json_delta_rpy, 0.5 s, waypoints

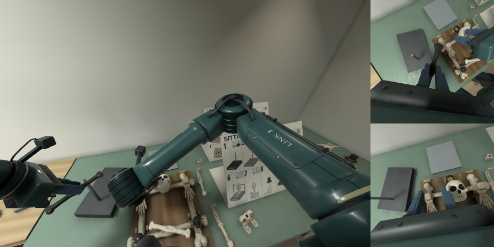R 416 60 151, 62 0 -79, 0 -100 0, 42. L 381 233 223, 32 -33 -89, -71 -71 0, 15. Base. Camera 115 -22 570, 81 -21 -55, -25 -97 0

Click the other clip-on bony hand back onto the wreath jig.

{"right": {"position": {"x": -0.6, "y": 29.0, "z": -27.2}, "rotation": {"roll": 0.0, "pitch": -3.0, "yaw": 0.3}}, "left": {"position": {"x": 0.1, "y": -0.3, "z": -0.2}, "grip": 0.00}, "base": {"forward": 0.1, "left": 0.1, "turn_left": 0.0}}
